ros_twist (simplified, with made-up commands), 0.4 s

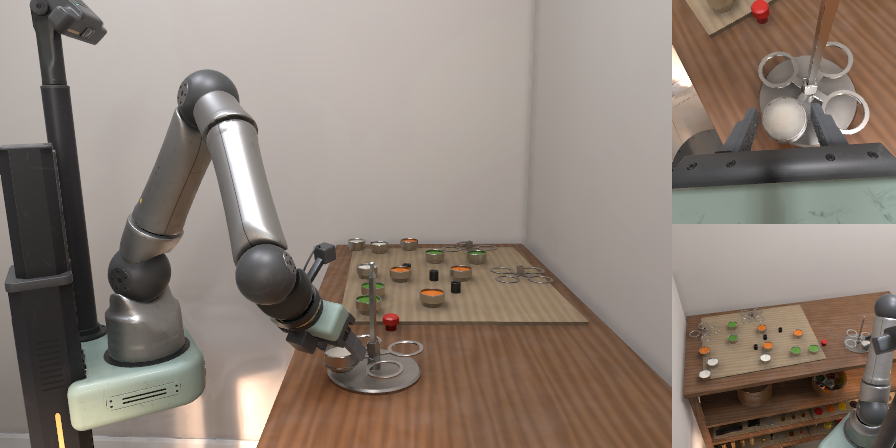R 284 -379 52, 63 33 -71, 46 -89 0, 62. Base. Camera -73 -1094 406, 44 88 -19, 89 -45 -3

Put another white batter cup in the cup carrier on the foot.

twist: {linear: {x: -0.010, y: 0.006, z: 0.070}, angular: {x: 0.00, y: 0.00, z: 0.02}}
gripper: {position: 0.062}
cmd_vel: {linear: {x: 0.000, y: 0.000}, angular: {z: 0.000}}
